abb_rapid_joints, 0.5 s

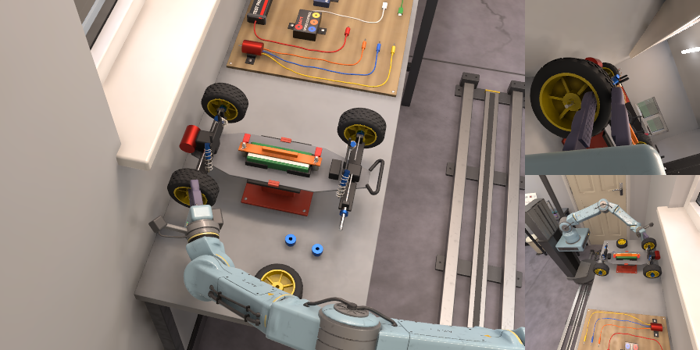R joints -17 70 -43 66 -99 59 -134, 794 -204 178, 42 -90 12, -25 1 97, 20. Torso joints 494. Base. Camera 473 459 1301, 14 -54 -83, -97 -23 -2
MoveAbsJ [-16.6,70.5,-42.7,66.3,-99.1,58.9,-133.9], vmax, fine, tool0;
g_MoveTo 20.5;
Set_torso [494.2];
Set_base [0.0,0.0,0.0];

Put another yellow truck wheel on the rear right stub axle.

MoveAbsJ [-17.9,70.2,-42.7,66.6,-98.5,59.8,-134.8], vmax, fine, tool0;
g_MoveTo 35.5;
